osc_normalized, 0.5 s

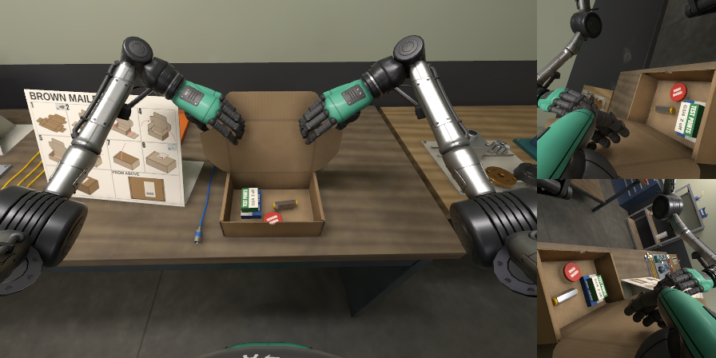R 560 -136 207, 32 27 -91, -51 86 8, 79, tips 15 0 124, 21 95 126, 4 94 125, -12 95 122, -28 97 106. L 560 121 205, 32 -26 -91, 50 86 -7, 79, tips 15 1 125, 21 -93 125, 4 -94 125, -12 -95 122, -27 -94 108. Base. Head 0 46. Camera 95 0 549, 67 0 -74, 0 -100 0

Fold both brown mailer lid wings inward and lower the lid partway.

[-0.066, -0.005, 0.005, -0.038, -0.029, -0.291, -0.47, 0.000, 0.000, 0.000, -0.001, -0.046, 0.000, 0.000, -0.054, 0.000, 0.001, -0.046, 0.000, 0.004, -0.074, 0.019, -0.072, 0.006, 0.002, 0.038, -0.028, 0.279, -0.37, 0.001, -0.019, 0.001, -0.001, 0.058, 0.000, 0.000, 0.055, 0.000, 0.000, 0.045, 0.000, 0.002, 0.044, 0.009, 0.000, 0.000, 0.000, 0.000, 0.000]
